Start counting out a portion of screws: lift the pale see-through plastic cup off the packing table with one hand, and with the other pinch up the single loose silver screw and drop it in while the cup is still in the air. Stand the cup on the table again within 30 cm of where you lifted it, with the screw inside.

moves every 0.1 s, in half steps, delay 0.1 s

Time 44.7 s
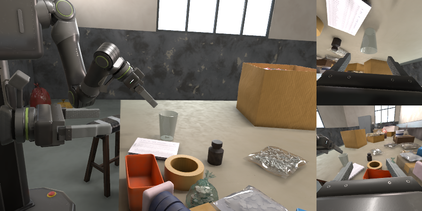C516 R475541364589507544544500410091e365544380 L501550441568571519472500596100e427557474

done
